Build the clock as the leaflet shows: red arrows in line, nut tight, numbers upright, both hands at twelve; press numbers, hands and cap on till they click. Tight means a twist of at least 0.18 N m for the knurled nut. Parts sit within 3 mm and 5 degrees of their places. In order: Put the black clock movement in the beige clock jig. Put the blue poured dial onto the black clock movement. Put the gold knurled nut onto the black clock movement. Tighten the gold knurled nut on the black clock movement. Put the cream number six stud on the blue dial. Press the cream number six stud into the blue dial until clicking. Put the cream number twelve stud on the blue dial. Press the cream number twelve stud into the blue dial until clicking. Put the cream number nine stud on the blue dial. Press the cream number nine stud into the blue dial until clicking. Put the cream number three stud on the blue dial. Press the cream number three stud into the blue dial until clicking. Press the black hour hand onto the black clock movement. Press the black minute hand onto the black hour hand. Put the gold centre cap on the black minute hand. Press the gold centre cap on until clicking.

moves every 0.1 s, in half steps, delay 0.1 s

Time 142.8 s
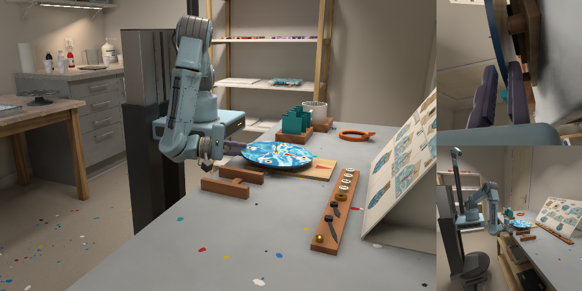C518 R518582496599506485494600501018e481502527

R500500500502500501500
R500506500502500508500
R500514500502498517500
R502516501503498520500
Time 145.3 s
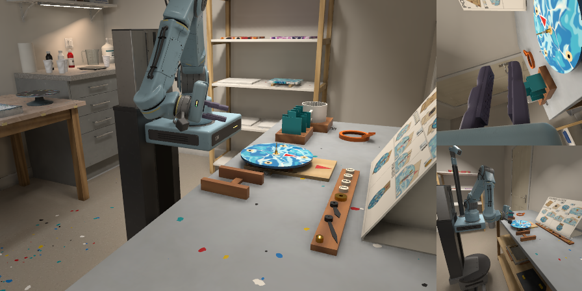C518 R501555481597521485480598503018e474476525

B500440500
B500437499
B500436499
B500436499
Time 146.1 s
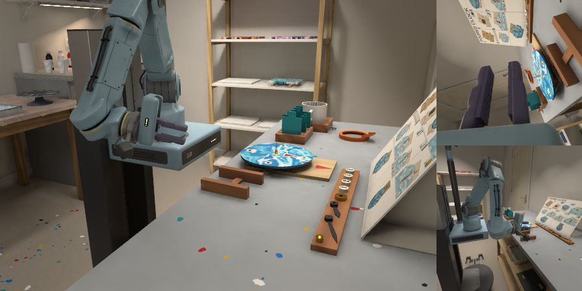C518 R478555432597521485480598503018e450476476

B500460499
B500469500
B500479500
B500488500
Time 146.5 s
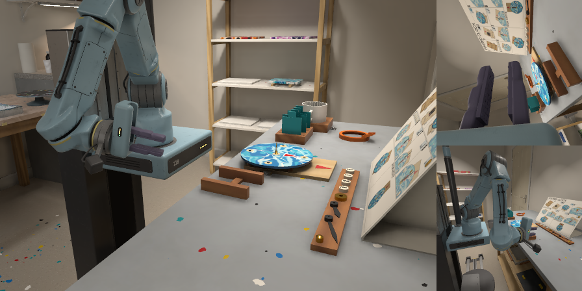C518 R471555417597521485480598504018e444476463

hold
hold
hold
hold
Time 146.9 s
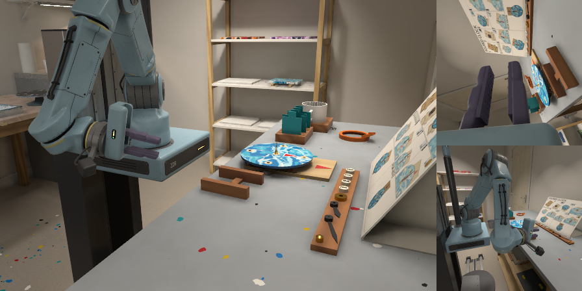C518 R470555416597521485480598503018e444476462

hold
hold
R515504501508512506514
R534508504518524514500
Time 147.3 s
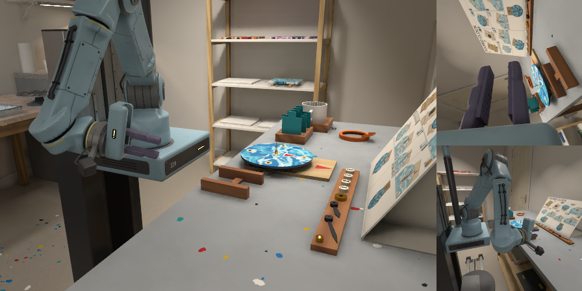C518 R471555415596523482478597507021e445475463

R555510507524534519500
R566514508527542526500
R576516511526544527500
R580516511525544529500
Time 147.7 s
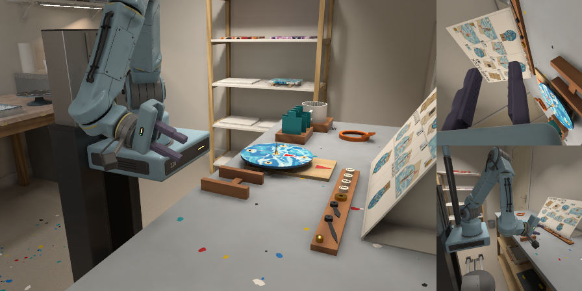C518 R485558418582544463467589533032e462466476

R578514510521542529500
R583514515516540529500
R581514514515538528500
R582514512513540527500
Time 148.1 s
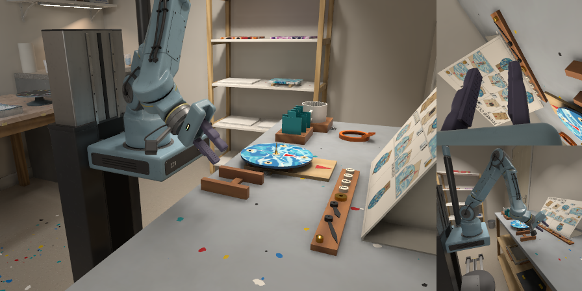C518 R502561420556565449463575555032e479461493

R583514515511540526500
R582512516507538524500e577516564
R581512514507538522500e572522552
R581512514509538516500
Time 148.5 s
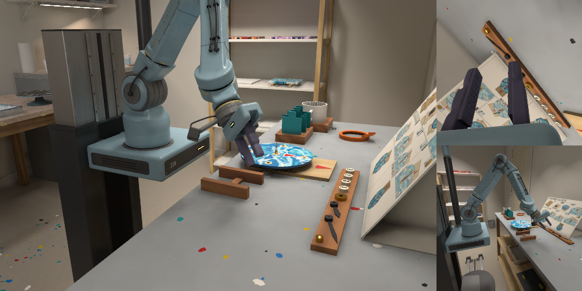C518 R520564424527577442469564570032e494464506

R577512514512540511500
R574510514517544507500e524522490
R578512519524546501500e527530478
R584514522533546497500e525536466
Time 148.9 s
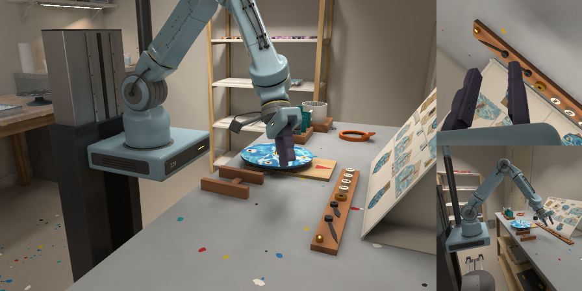C518 R537567428505585448491552585032e500469504

R576514520540544494500
R572514522543542491500
R568512520544542489500
R567514520542540489500
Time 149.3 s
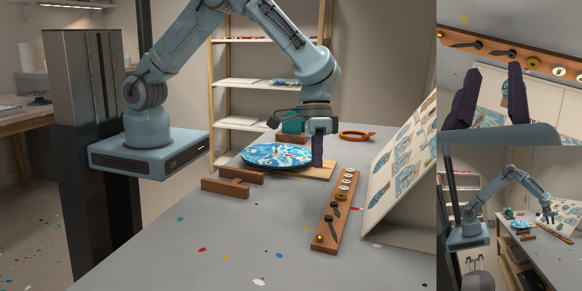C518 R554570433497597477523523595032e504478494

R560526516539536491500
R545538513531528494500
R526546507518516496500
R510540503506506497500
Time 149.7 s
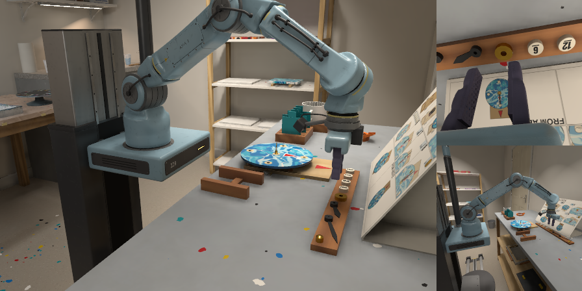C518 R564577436500600500543500590032e509491485

R502520501501502498500
hold
hold
hold
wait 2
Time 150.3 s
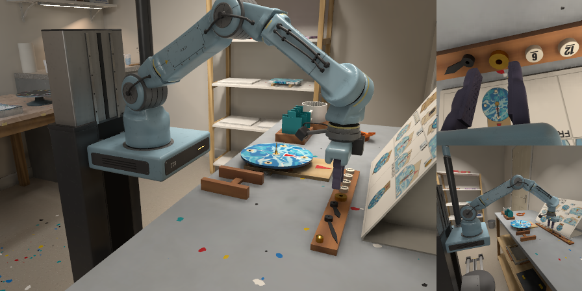C518 R564580436500600500544500590032e509492485

hold
R502500501
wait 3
R508518498
R514534494
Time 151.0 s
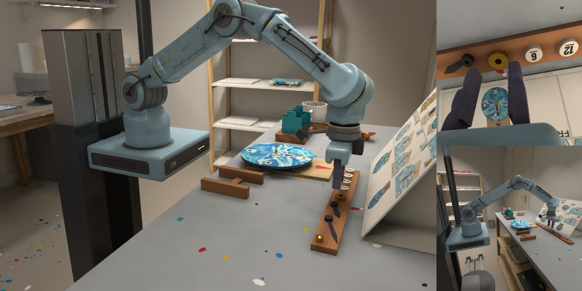C518 R564580436500600500544500590032e510493484

R512536495
R504524497
R497514496
R498508495500498500468
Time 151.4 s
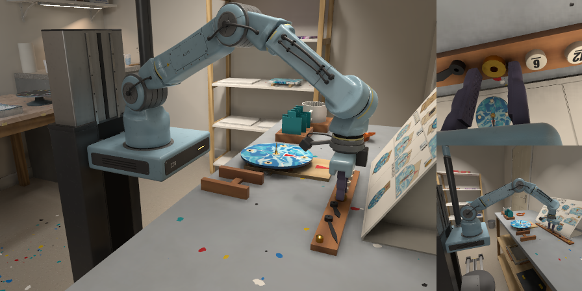C518 R566587435500600500544500590032e512497483

R499504497
hold
hold
hold
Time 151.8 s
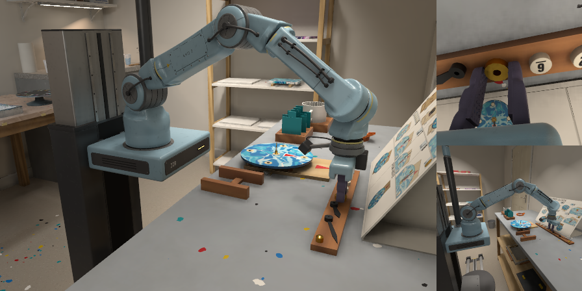C518 R566587435500600500543500590025e512498483

hold
R500498500
R500482500
R498466504500496500500
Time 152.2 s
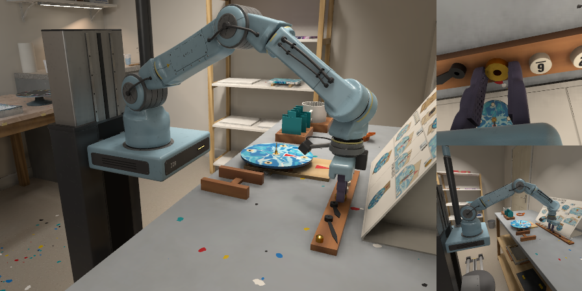C518 R566587435500600500543500590025e511497483

R489460521500468500500
R478466541502436501500
R472474553500416500500
R471484559500406500500
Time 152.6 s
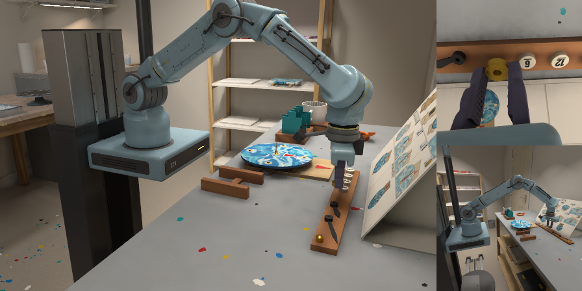C518 R563579441500600501511499599025e505487485

R471490564499404502500
R469490563499402502500
R468488565500402500500
R467488562502402501500
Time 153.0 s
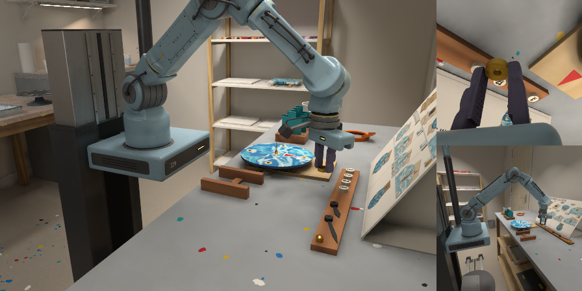C518 R556576455500600500441500581025e497476488

R468490565502400501500
R469490563502402501500
R470490561500402500500
R470490561500404500500
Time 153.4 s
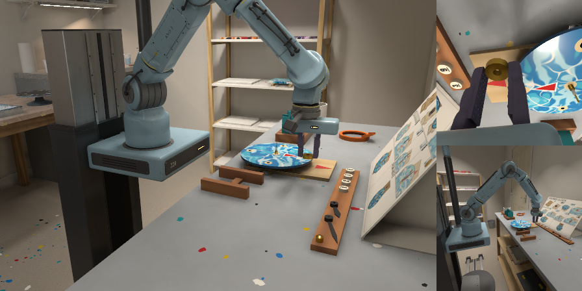C518 R549574468499600500402499519025e489469489

R468490565502400501500
R469488563502402501500
R470488561500404500500
R471492559500408500500
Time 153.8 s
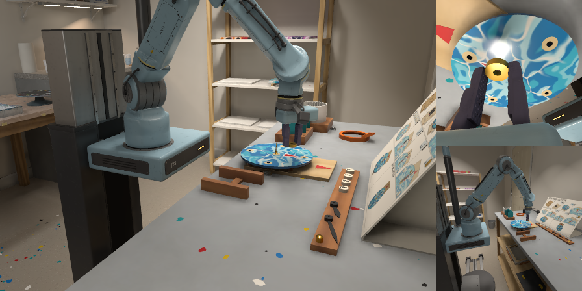C518 R541572482499600500416500445025e481464490

R478504545502428501500
R485516528502454501500
R493514512502478501500
hold
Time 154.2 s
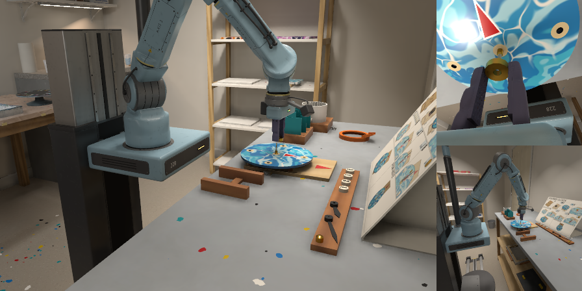C518 R537573491499600500450500413025e480463490

R500500500500500500500
hold
hold
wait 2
R498512499
